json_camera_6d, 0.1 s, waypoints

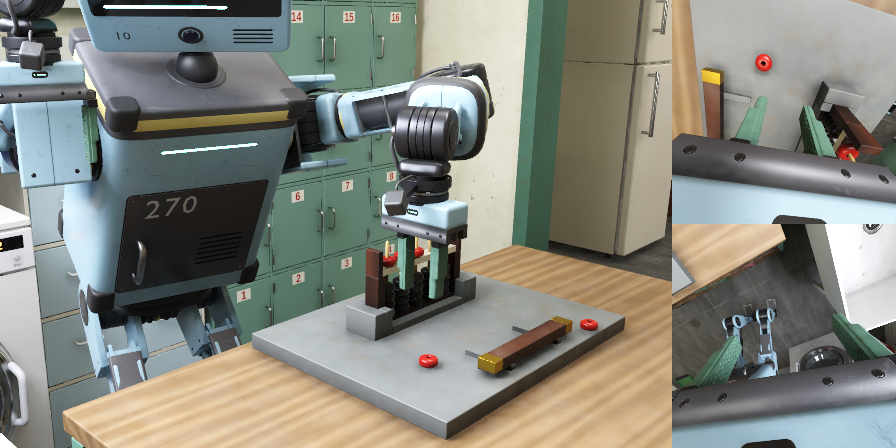R -377 -86 974, -1 96 26, -84 14 -53, 110. L 117 83 1038, 0 96 27, -71 -19 68, 40. Base. Camera 476, 1 -96 -26
{"right": {"position": [-0.377, -0.086, 0.974], "rotation": [0.549, 0.222, -0.806, -0.836, 0.139, -0.531], "gripper": 0.110}, "left": {"position": [0.117, 0.083, 1.038], "rotation": [-0.703, 0.185, -0.686, -0.711, -0.190, 0.677], "gripper": 0.040}, "base": [0.000, 0.000, 0.000]}

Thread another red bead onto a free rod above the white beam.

{"right": {"position": [-0.377, -0.086, 0.974], "rotation": [0.548, 0.222, -0.806, -0.836, 0.140, -0.530], "gripper": 0.110}, "left": {"position": [0.121, 0.108, 1.026], "rotation": [-0.710, 0.181, -0.681, -0.705, -0.194, 0.683], "gripper": 0.040}, "base": [0.000, 0.000, 0.000]}
